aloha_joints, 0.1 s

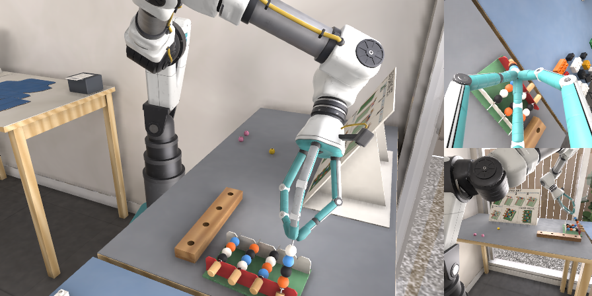R joints -23 127 5 87 -93 83 1, 463 -669 913, -22 -63 -74, -94 -6 33, 0, tips 0 -7 199, 5 3 199, -5 3 199. Torso joints 237. Base. Camera 420 -1143 1283, -15 89 -43, 99 16 0
[-0.400, 2.221, 0.082, 1.513, -1.619, 1.452, 0.024, 0.00, 0.000, -0.007, 0.199, 0.005, 0.003, 0.199, -0.005, 0.003, 0.199, 0.237, 0.000, 0.000, 0.000]

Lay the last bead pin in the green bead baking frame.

[-0.486, 2.251, 0.126, 1.530, -1.602, 1.430, 0.099, 0.00, 0.000, -0.004, 0.198, 0.002, 0.001, 0.198, -0.002, 0.001, 0.198, 0.237, 0.000, 0.000, 0.000]
